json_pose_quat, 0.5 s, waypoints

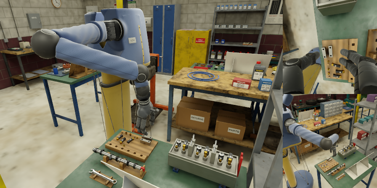R 565 -390 147, -1 18 -98, 7 -98 -18, 61, tips 0 -42 177, 15 42 178, -15 41 178. Camera 1124 -1098 763, -59 70 -41, 77 64 -2
{"arm": {"position": [0.565, -0.390, 0.147], "rotation": [0.090, -0.995, -0.034, 0.002], "gripper": 0.061, "thumb": [0.000, -0.042, 0.177], "index": [0.015, 0.042, 0.178], "middle": [-0.015, 0.041, 0.178]}}

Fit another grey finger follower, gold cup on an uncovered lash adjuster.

{"arm": {"position": [0.443, -0.412, 0.116], "rotation": [0.118, -0.992, -0.043, 0.006], "thumb": [0.000, -0.043, 0.177], "index": [0.015, 0.041, 0.178]}}
